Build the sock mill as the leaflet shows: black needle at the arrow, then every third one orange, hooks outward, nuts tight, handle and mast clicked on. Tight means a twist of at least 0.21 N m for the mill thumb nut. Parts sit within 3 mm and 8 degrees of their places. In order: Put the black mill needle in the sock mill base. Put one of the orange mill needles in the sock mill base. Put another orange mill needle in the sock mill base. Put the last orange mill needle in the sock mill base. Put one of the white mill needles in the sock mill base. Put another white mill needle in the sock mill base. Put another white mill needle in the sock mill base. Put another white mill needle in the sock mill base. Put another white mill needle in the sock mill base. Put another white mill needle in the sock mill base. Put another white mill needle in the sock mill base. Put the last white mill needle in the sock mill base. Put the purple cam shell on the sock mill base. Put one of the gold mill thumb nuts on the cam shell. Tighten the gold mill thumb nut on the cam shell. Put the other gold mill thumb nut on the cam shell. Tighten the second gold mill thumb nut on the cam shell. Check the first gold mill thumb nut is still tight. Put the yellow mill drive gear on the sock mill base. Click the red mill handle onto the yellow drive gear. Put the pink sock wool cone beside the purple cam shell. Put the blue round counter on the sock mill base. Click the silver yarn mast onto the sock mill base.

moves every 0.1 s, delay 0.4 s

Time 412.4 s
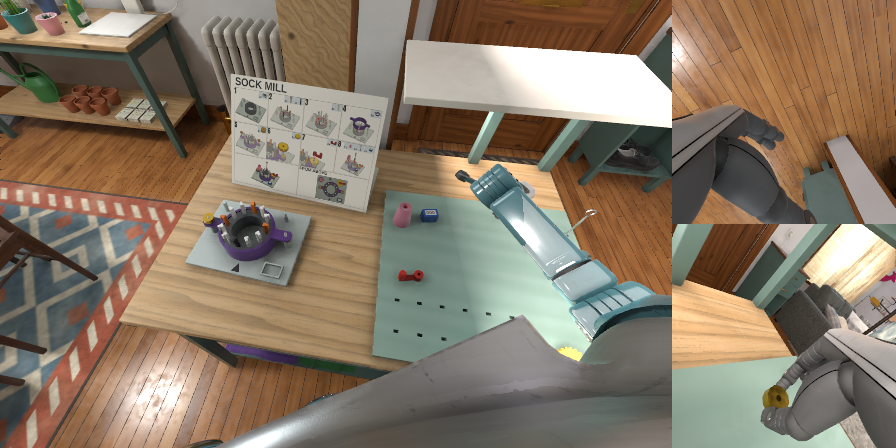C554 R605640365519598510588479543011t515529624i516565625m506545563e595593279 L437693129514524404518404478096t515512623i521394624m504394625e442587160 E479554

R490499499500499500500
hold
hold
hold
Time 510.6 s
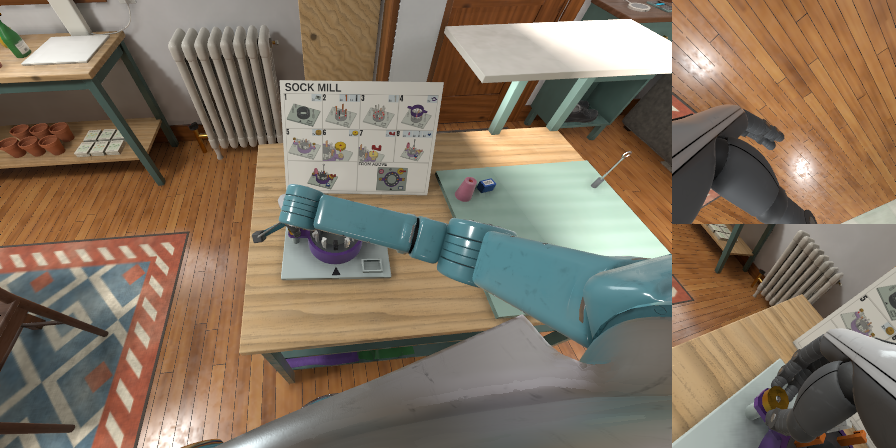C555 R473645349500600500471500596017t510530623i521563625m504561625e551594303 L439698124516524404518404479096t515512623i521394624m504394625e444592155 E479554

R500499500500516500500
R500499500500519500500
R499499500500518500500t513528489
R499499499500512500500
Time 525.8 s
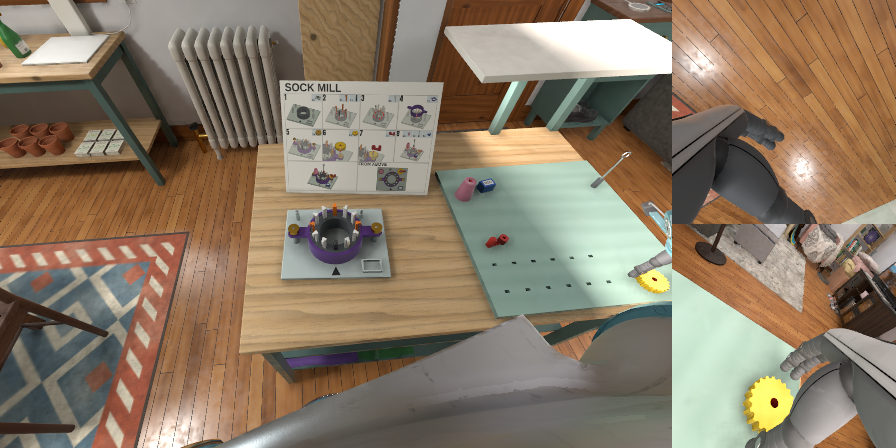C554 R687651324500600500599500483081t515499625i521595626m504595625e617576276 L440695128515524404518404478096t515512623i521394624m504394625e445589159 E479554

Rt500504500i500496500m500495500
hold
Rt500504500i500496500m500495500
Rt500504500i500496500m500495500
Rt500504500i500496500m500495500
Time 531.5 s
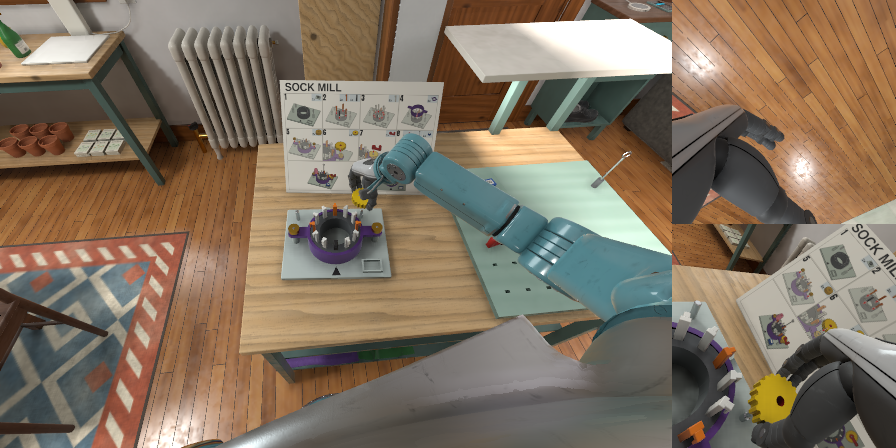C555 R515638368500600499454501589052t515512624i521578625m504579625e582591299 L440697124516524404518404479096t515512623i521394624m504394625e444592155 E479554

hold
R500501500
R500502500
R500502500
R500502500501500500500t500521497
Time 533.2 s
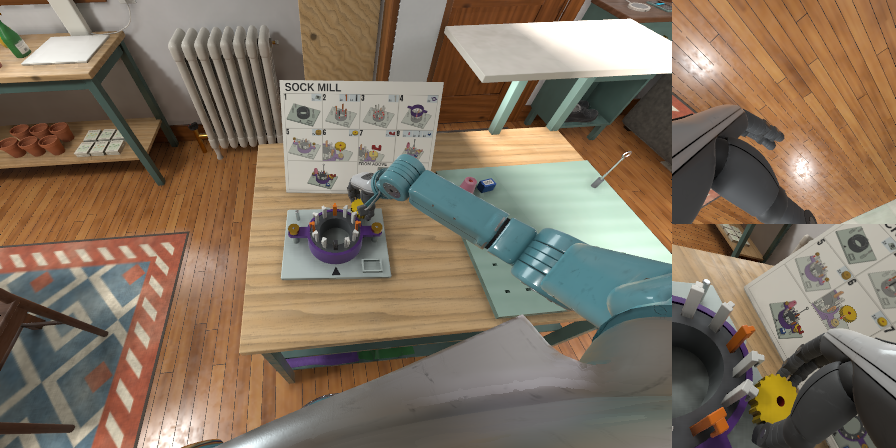C555 R515648369500600501454499589052t515512624i521578625m504579625e580594297 L439697124516524404518404479096t515512623i521394624m504394625e444592155 E479554

R500506500
R500506500
R500506500
R500506500
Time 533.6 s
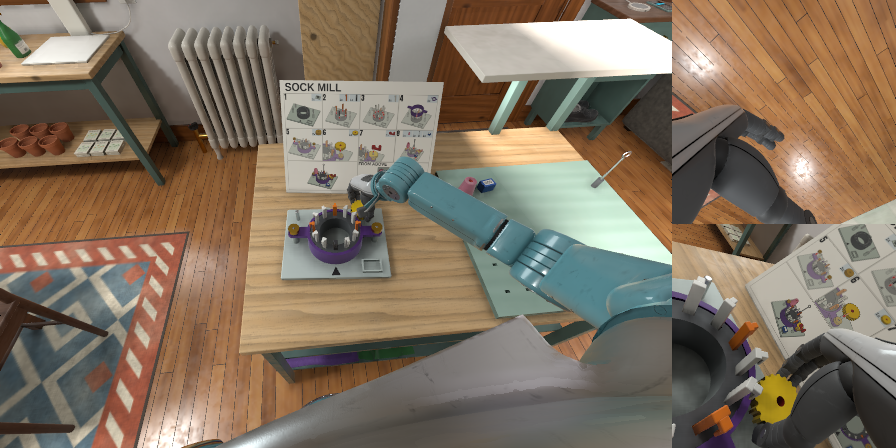C555 R515649369500600501454499589052t515512624i521578625m504579625e579594297 L439697124516524404518404479096t515512623i521394624m504394625e444592155 E479554

R500505500
R500505500
R500506500
R500506500
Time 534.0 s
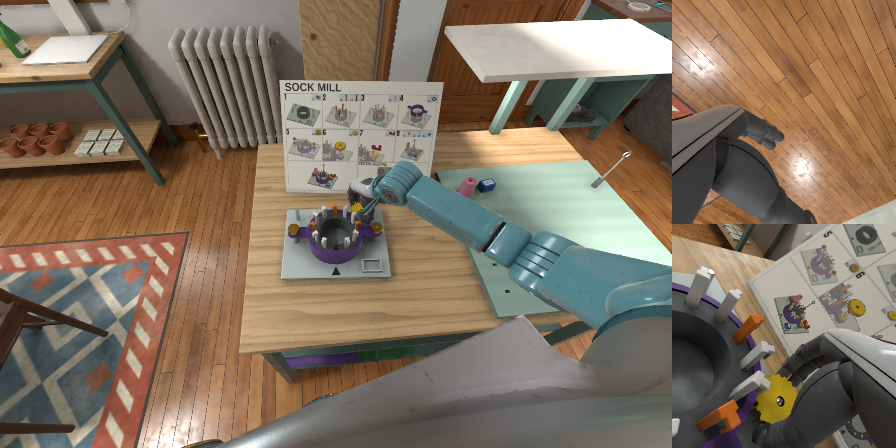C555 R515652369500600501454499589052t515512624i521578625m504579625e578595296 L439697124516524404518404479096t515512623i521394624m504394625e444592155 E479554

R500505500
R500503500
R500502500
hold
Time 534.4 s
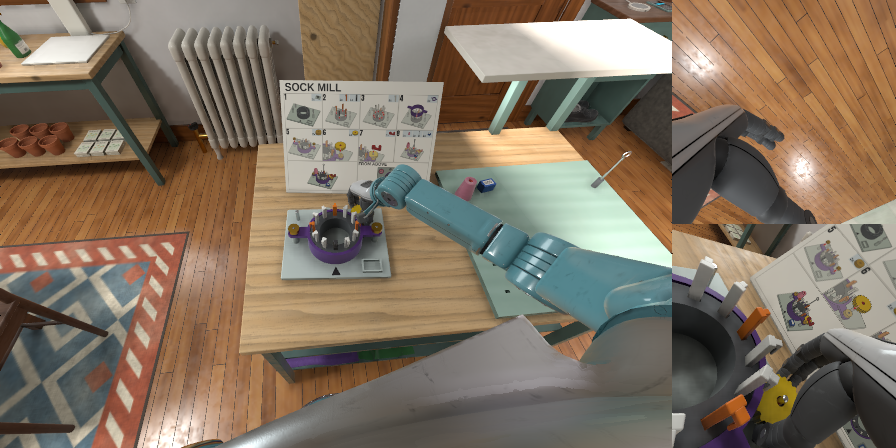C555 R515654369500600501454499589052t515512624i521578625m504579625e578596296 L439697124516524404518404479096t515512623i521394624m504394625e444592155 E479554

hold
Rt501511499i499493499m501496499
Rt500499500i500499500m500499500
Ri500501500m500501500
Rt500499500i500502500m500502500
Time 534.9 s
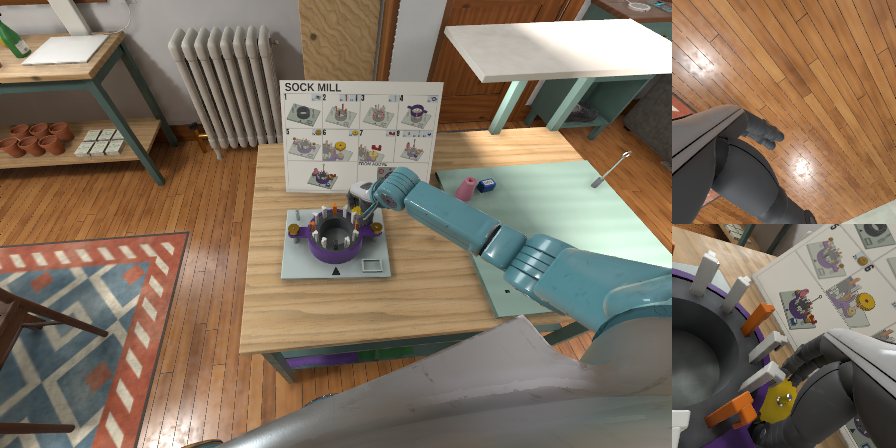C555 R515656369500600501454499589052t515511624i521578625m504579625e577596296 L439697124516524404518404479096t515512623i521394624m504394625e444592155 E479554

Rt500499500i500503500m500503500
Rt500498500i500503500m500503500
Rt500493500i500509500m500508500
Rt500492500i500507500
Rt501493500
Rt501496500
hold
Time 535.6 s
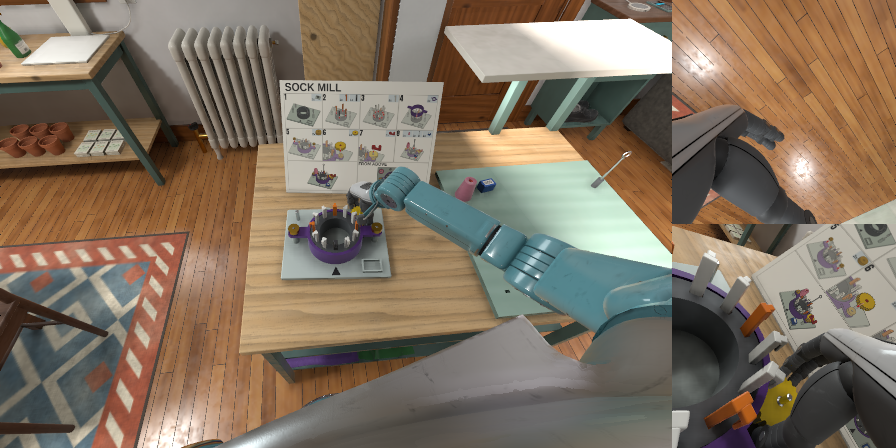C555 R515656369500600501454499589058t515509624i521582625m504582625e577596296 L439697124516524404518404479096t515512623i521394624m504394625e444592155 E479554

hold
Rt500502500
Rt500503500
hold
R500494500t500503500
R500483500
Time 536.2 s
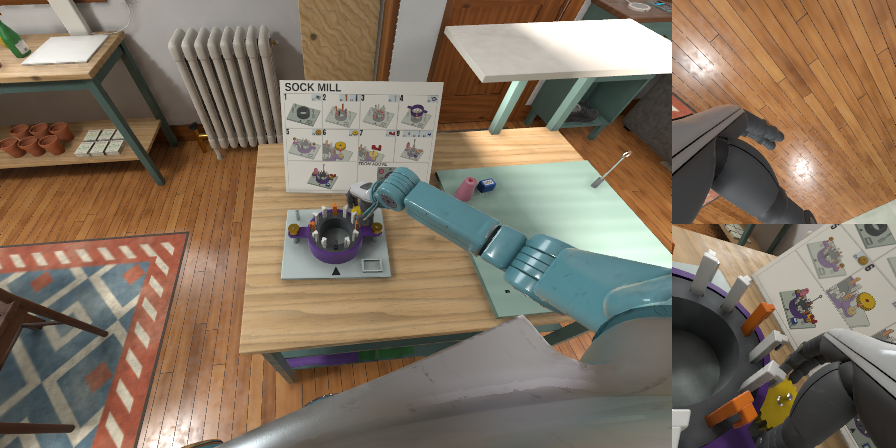C555 R515656369500600501454499589072t515501624i521588625m504589625e577596296 L439697124516524404518404479096t515512623i521394624m504394625e444592155 E479554

R501471501500501500500
R503463501
R512464502500505500500
R528472504500511500500
R540482506499519500500e521493496
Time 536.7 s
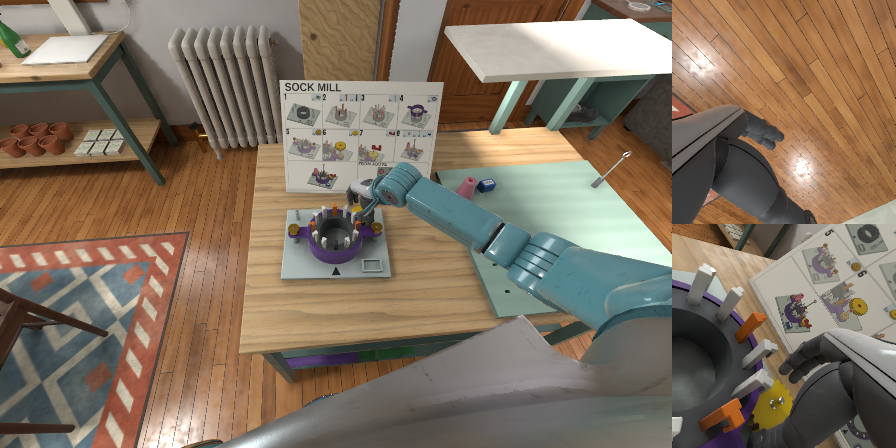C555 R515651369500600501454499589069t516504624i521588625m504589625e578595296 L439697124516524404518404479096t515512623i521394624m504394625e444592155 E479554

R543490506499526500500e515496494
R541494506500531500500
R538497505500532500500
R536500504500532499500
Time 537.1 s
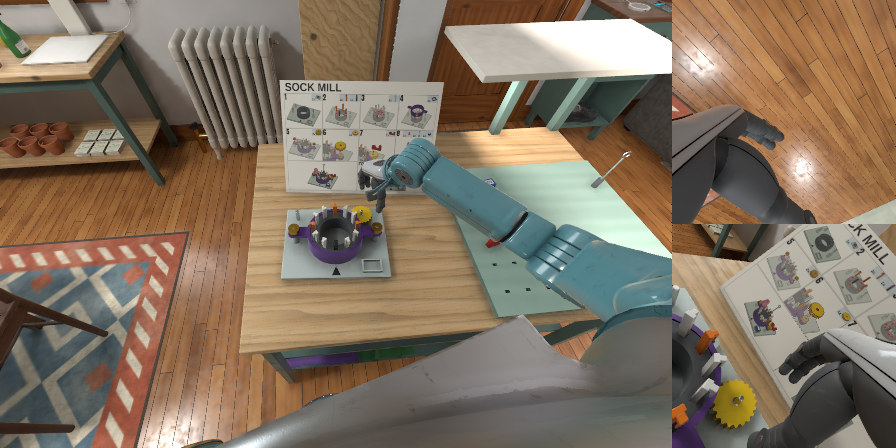C555 R524637370500600501465499594069t516504624i521588625m504589625e584592297 L440697124516524404518404479096t515512623i521394624m504394625e444592155 E479554

R535501502500532499500
R534501499500532499500
R534502496500532500500
R534503494500532500500
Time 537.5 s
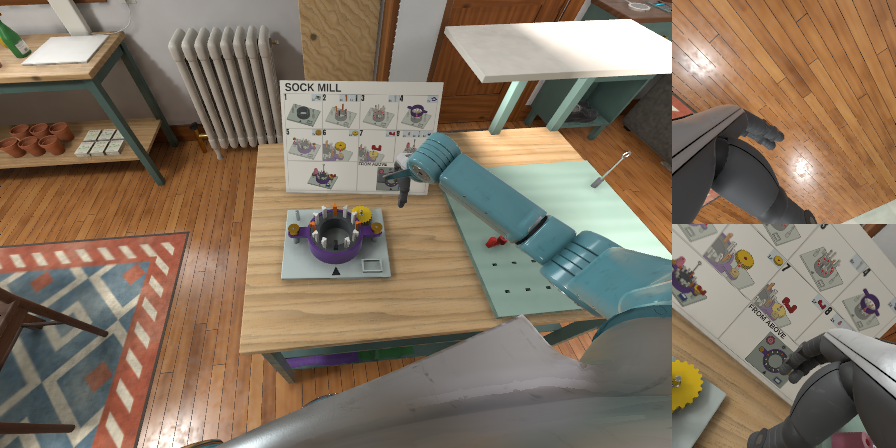C555 R541635373500600501509499600069t516504624i521588625m504589625e589592294 L439698124516524404518404479096t515512623i521394624m504394625e444592155 E479554

R534504493499532499500e494503501
R533504491499532499500e494502502
R532504490500532499500e494503501
R532504489500532500500
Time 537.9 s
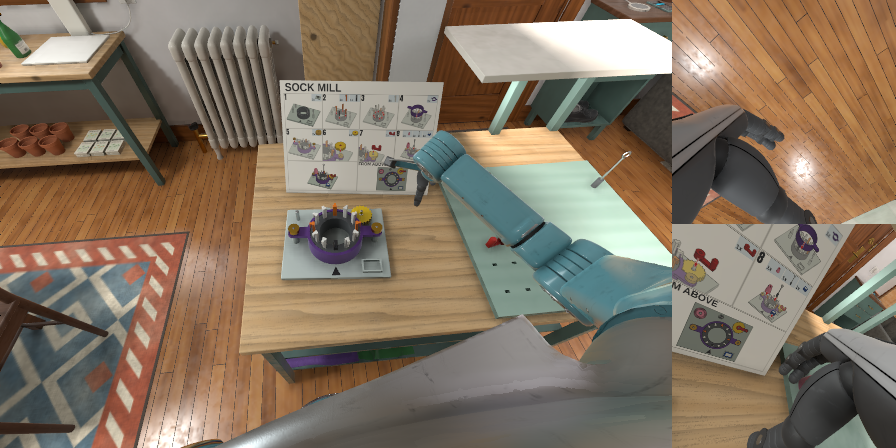C555 R556635372500600501554500584069t516504624i521588625m504589625e587594292 L439698124516524404518404479096t515512623i521394624m504394625e444592155 E479554

R531505488500532500500
R531505487500532500500
R531505485499532499500
R532505484499531499500
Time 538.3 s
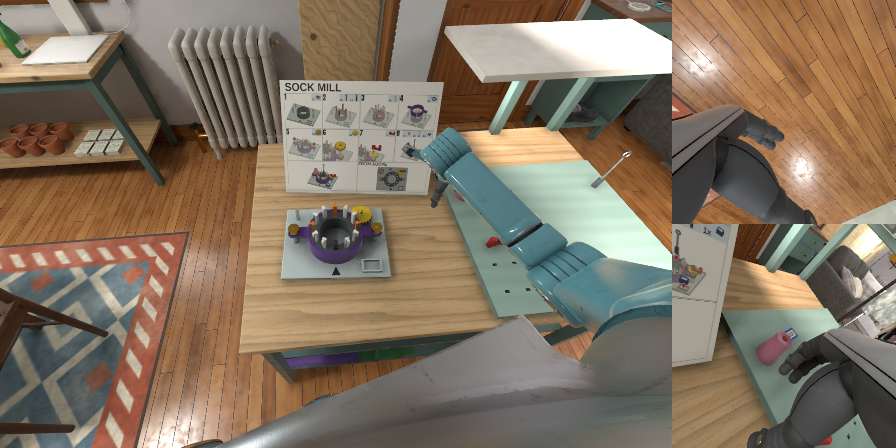C555 R570637368500600500587500550069t516504624i521588625m504589625e585596292 L440697124516524404518404479096t515512623i521394624m504394625e444592155 E479554

R534506482500531500500
R536506480500529500500
R536506480500524499500e498504495
R534506480500518499500e497506492
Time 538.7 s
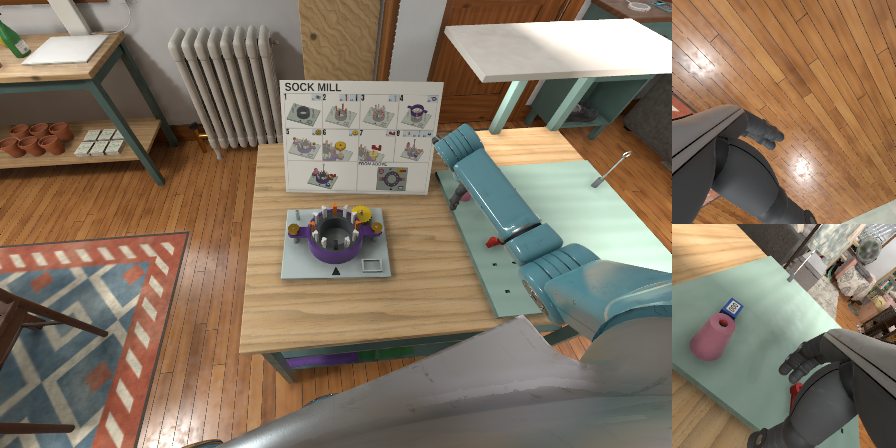C555 R584639362500600500600500504069t516504624i521588625m504589625e582597292 L439697124516524404518404479096t515512623i521394624m504394625e444592155 E479554

R529507481499512500500
R521505487500507499500
R510502494500503499500
hold
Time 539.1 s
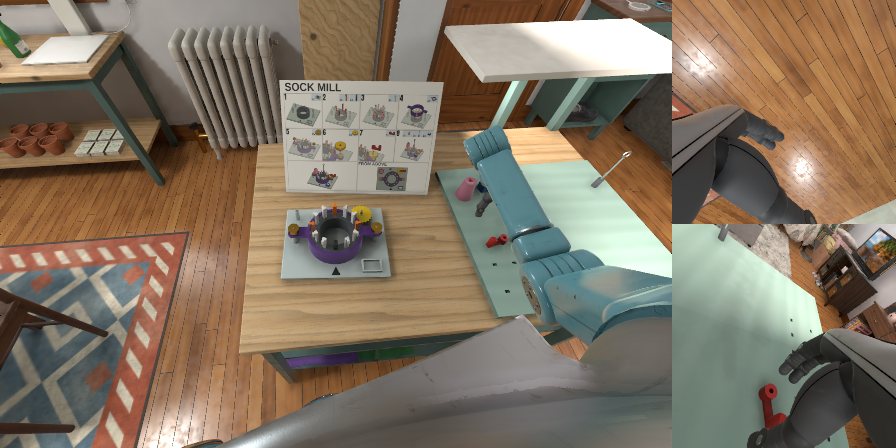C555 R599641354500600500594500465069t516504624i521588625m504589625e581598291 L439697124516524404518404479096t515512623i521394624m504394625e444592155 E479554

hold
hold
R500503501t499506500i500494500m500494500
R500507501t499512500i500488500m500489500
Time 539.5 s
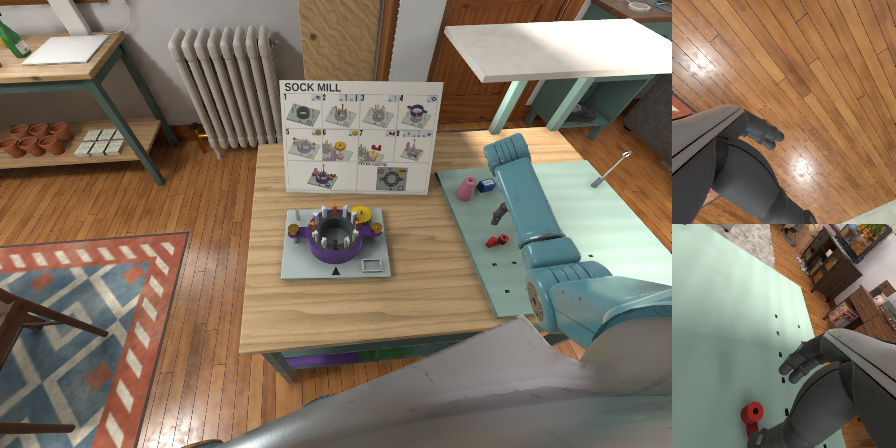C554 R610642349500600500589500454069t516504624i521588625m504589625e585598288 L438697128514524404518404478096t515512623i521394624m504394625e443591158 E479554

R499509501t500513500i500487500m500488500
R499509501500499500500t500501500i500499500m500499500
R500509500t501508500i500495500m500498500
R500508500t500500501i500498500m500498500
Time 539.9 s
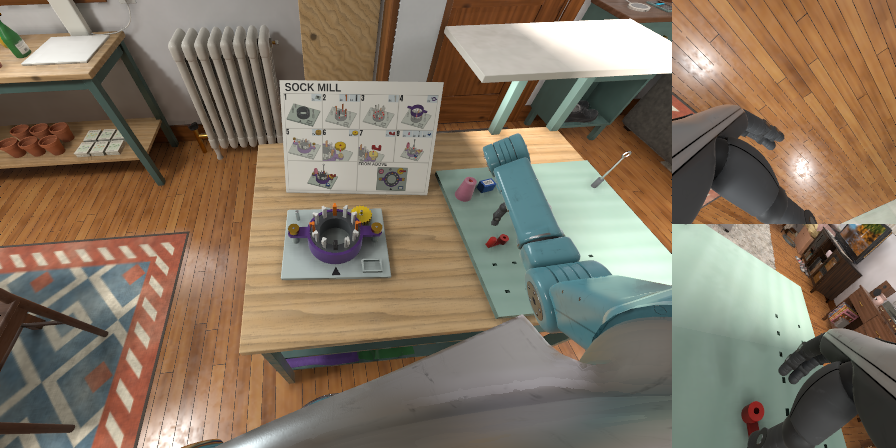C555 R607644350500600500590500456064t515507624i521585625m504586625e583599288 L439697124516524404518404479096t515512623i521394624m504394625e444592155 E479554

R500508501t500504500i500496500m500495500
R500508501t500503500i500497500m500498500
R500509501t501515497i500490498m500496499
R500509500t500503499i500498500m500499500
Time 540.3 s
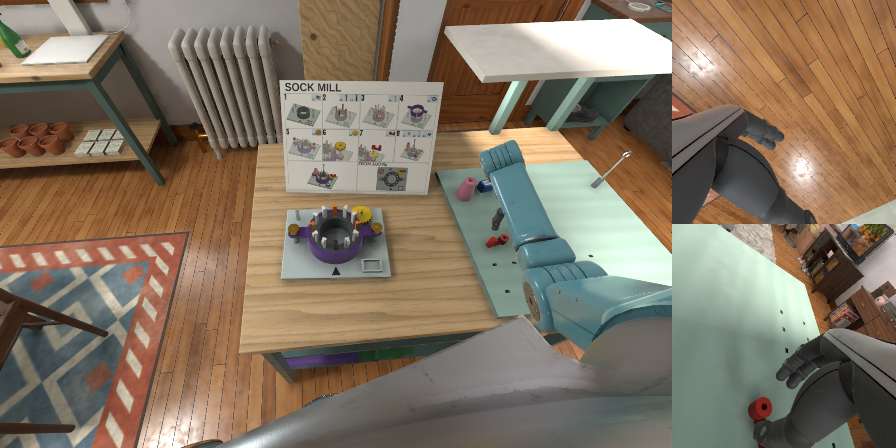C555 R607648350500600499590500457047t515516624i521577625m504579625e582599288 L439697124516524404518404479096t515512623i521394624m504394625e444592155 E479554

R499508500t500498500i500502500m500499500
R499508501i500506501
R500505501
hold
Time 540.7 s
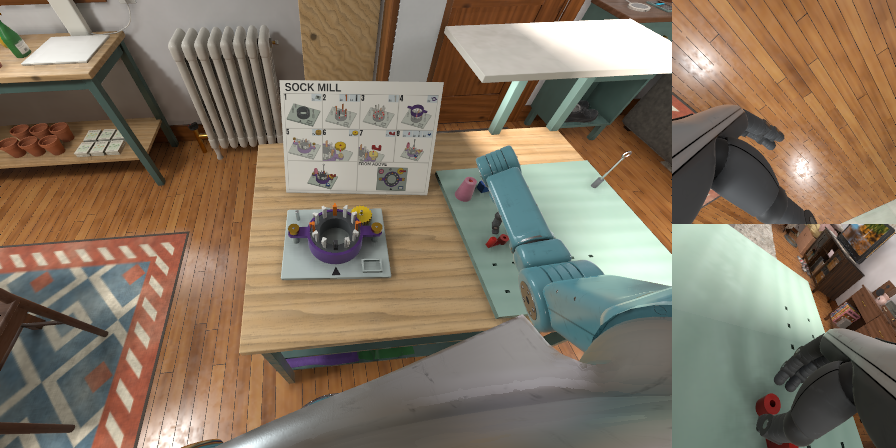C555 R607651350500600499590500457033t516524624i521569625m504575625e581599288 L439697124516524404518404479096t515512623i521394624m504394625e444592155 E479554

hold
Rt500503500i500497500m500498500
Rt500506500i500495500m500495500
hold
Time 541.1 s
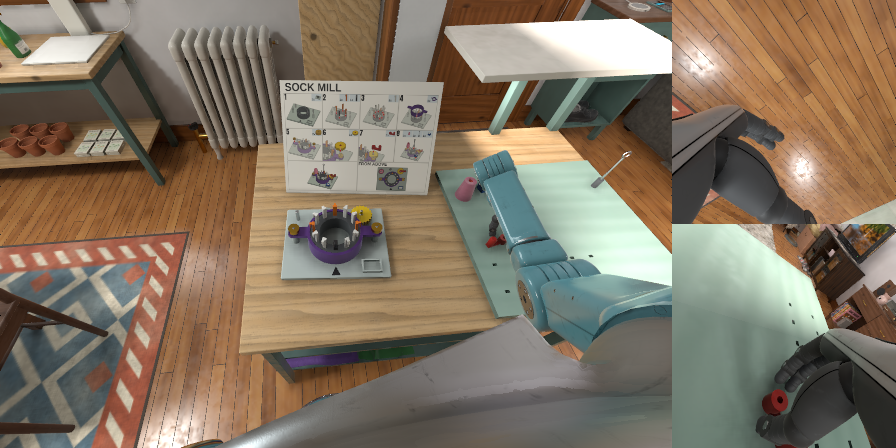C555 R606654350500600500590500457040t515519624i521574625m504575625e580599289 L439697124516524404518404479096t515512623i521394624m504394625e444592155 E479554

Rt500505500i500495500m500495500
Rt500504500i500495500m500496500
Rt500504500i500495500m500496500
Rt500504500i500495500m500495500
Rt499504500i500495500m500496500
Rt499504500i500495500m500495500
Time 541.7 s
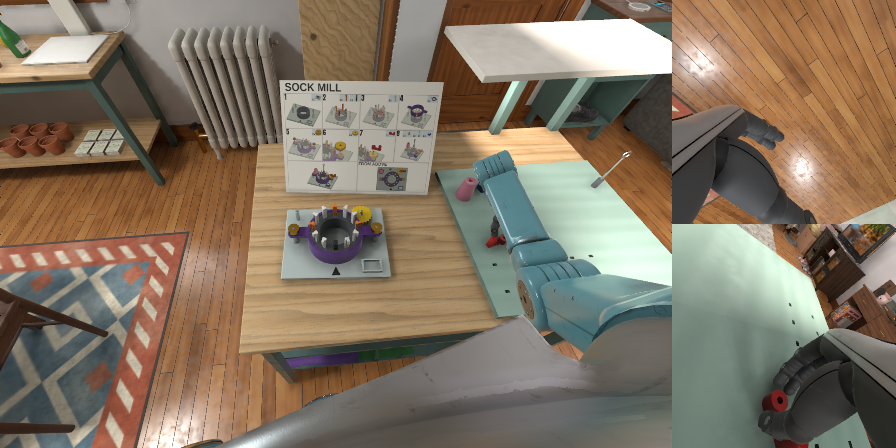C555 R606654350500600500590500457029t516525624i521569625m504570625e580599289 L439697124516524404518404479096t515512623i521394624m504394625e444592155 E479554

Rt500504500i500495500m500495500
Rt500499500m500495500
Rt500504499i500497499m500499500
Rt501514496i499492497m500498498
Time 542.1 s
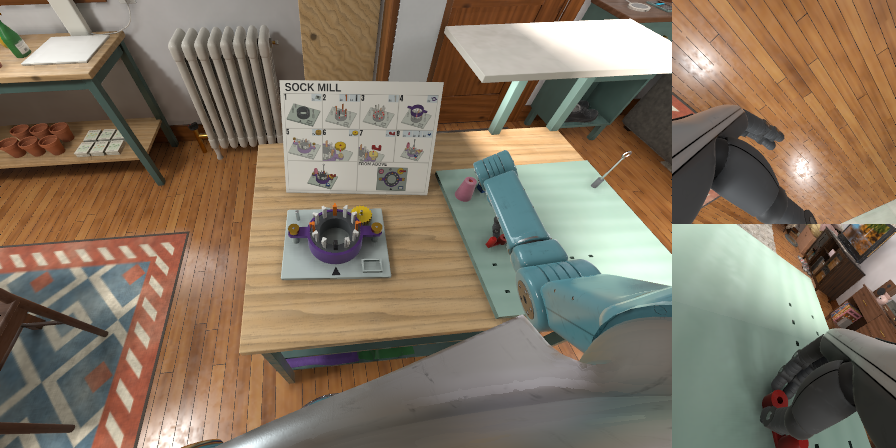C555 R606654350500600500590500457019t516529624i521563625m504564625e580599289 L439697124516524404518404479096t515512623i521394624m504394625e444592155 E479554

Rt502523492i499488495m500496497
Rt503524491i499487495m500494497
Ri499486495m501492497
hold
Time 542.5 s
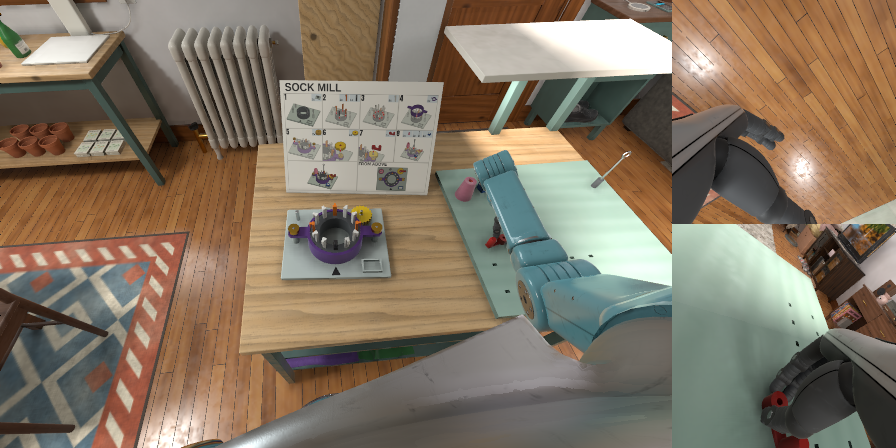C555 R606654350500600500590500457016t515529625i521559626m504560626e580599289 L439697124516524404518404479096t515512623i521394624m504394625e444592155 E479554

Rt503521492i499485494
hold
R500498500
R499490500500499500500
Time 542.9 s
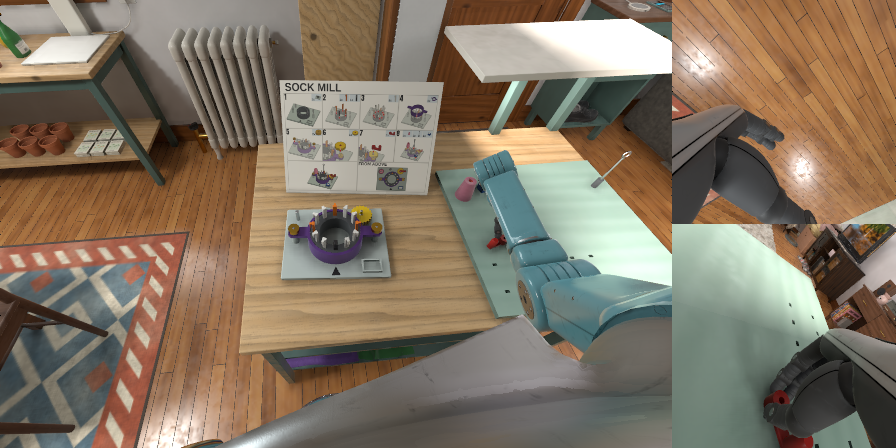C555 R606654350500600500590500457012t515534624i521559625m504562625e580599289 L439697124516524404518404479096t515512623i521394624m504394625e444592155 E479554

R496482500501498500500
R486479503500494500500
R474480505500489500500
R465484507500480500500
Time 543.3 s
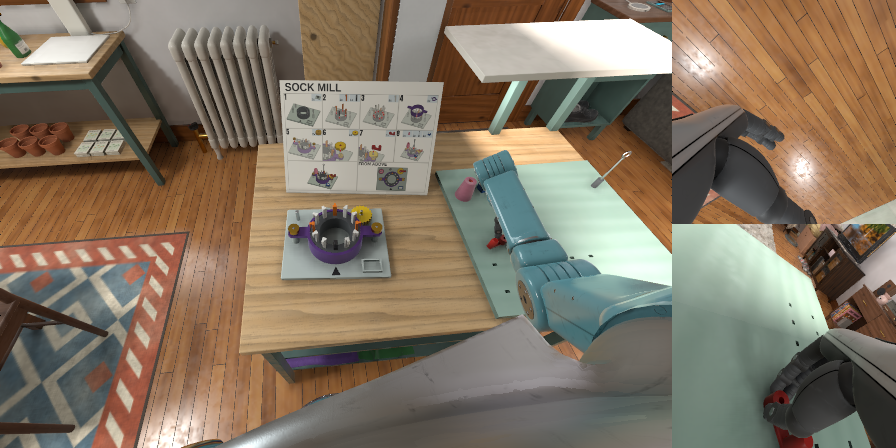C555 R606654350500600500590500457012t515533624i521559625m505562625e580599289 L439697124516524404518404479096t515512623i521394624m504394625e444592155 E479554

R462488508500473500500e502504491
R464492507499470500500
R468494507499469500500
R470495506500469501500
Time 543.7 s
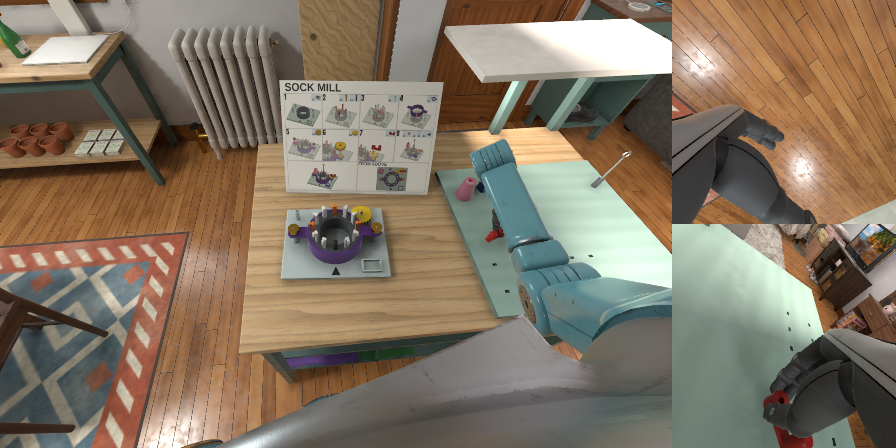C554 R604645352500600500593500464012t515533624i521559625m505562625e582600288 L438697128514524404518404478096t515512623i521394624m504394625e443591158 E479554

R471495506500469501500
R472496506500469500500
R472497506500469500500e514496495
R472497506500470501500
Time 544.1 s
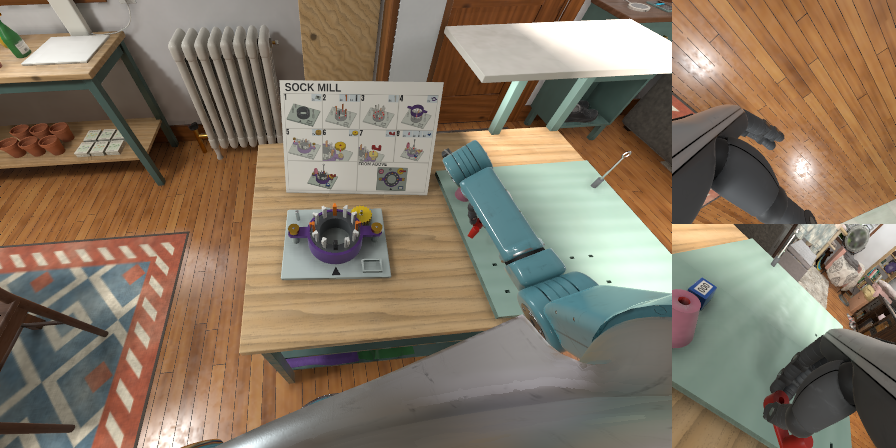C555 R585642355501600500600499508012t515533624i521559625m505562625e581602283 L439697124516524404518404479096t515512623i521394624m504394625e444592155 E479554

R472496506500470501500
R472497506500469501500
R472497506500469500500
R472497506500469500500
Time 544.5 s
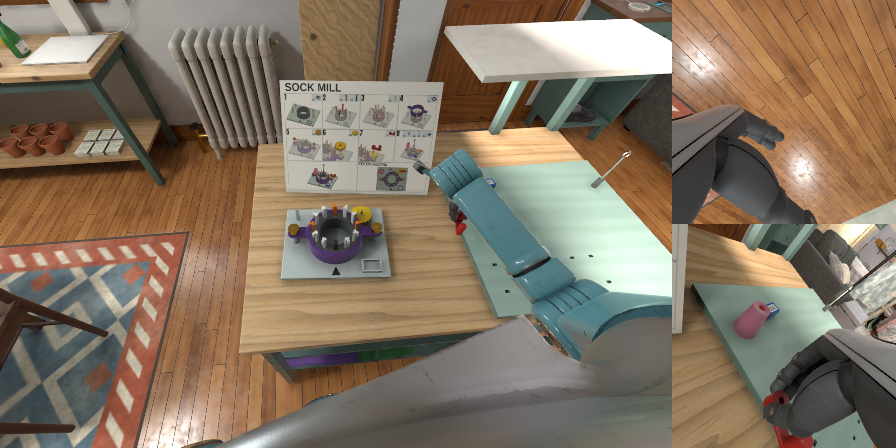C555 R573640357501600500585499552012t515533624i521559625m505562625e586601280 L439698124516524404518404479096t515512623i521394624m504394625e444592155 E479554

R472497506500469501500
R472497506500469501500e512489507
R472498506500470501500e511488510
R472498506500470501500
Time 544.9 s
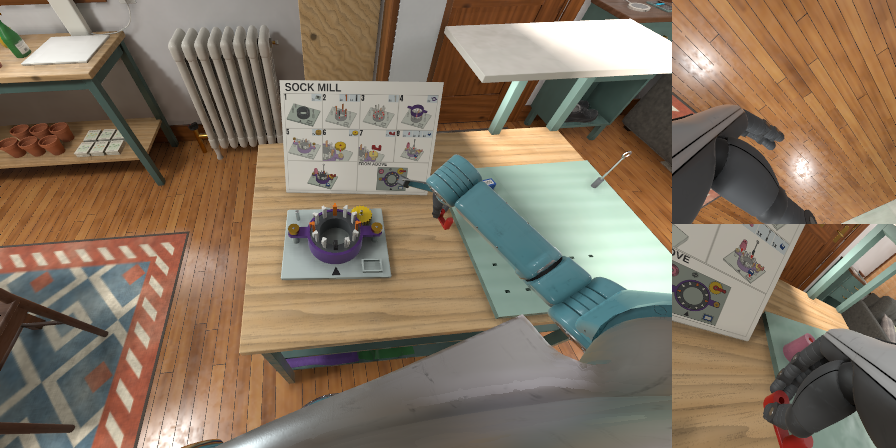C555 R560638359501600500553500585012t515533624i521559625m505562625e591599280 L440697124516524404518404479096t515512623i521394624m504394625e444592155 E479554

R472498507500469501500
R471498507500469501500
R470499507500469501500
R468500508500470501500
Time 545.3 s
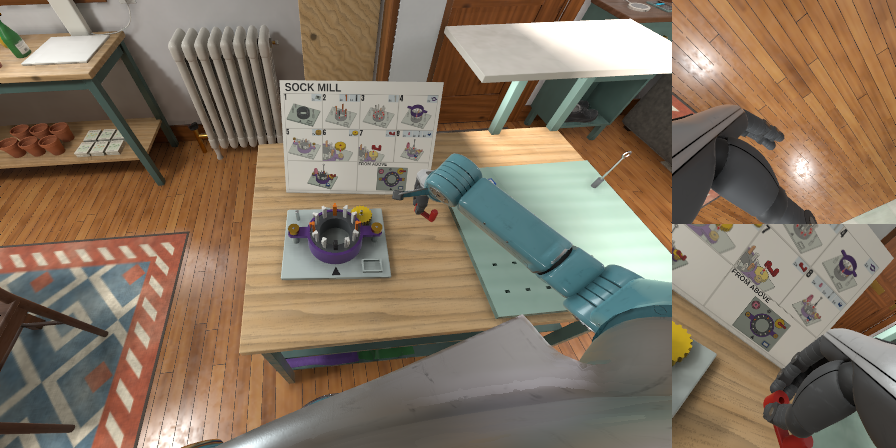C555 R548637362501600500510500599012t515533624i521559625m505562625e595595283 L439697124516524404518404479096t515512623i521394624m504394625e444592155 E479554

R466501509500471500500
R463503508500475500500
R463507508500480501500m500491496
R473512506500488501500
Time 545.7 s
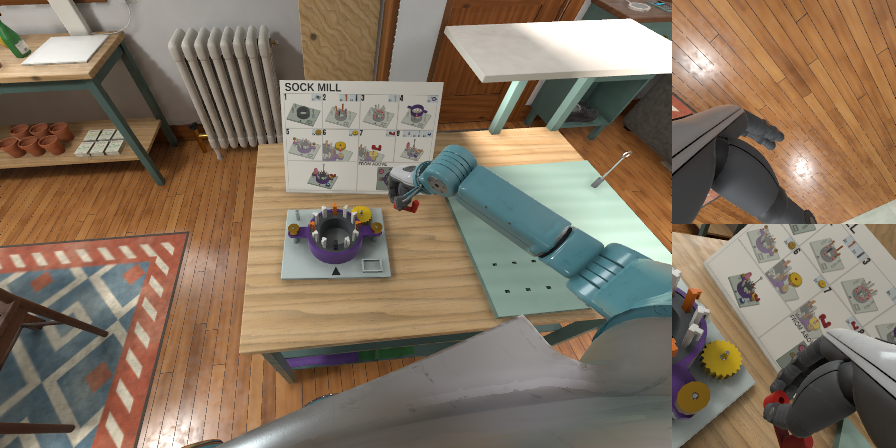C555 R535637364500600500464500593012t515533624i521559625m505562625e595591289 L439697124516524404518404479096t515512623i521394624m504394625e444592155 E479554

R485515503500494500500
R494510501
hold
hold
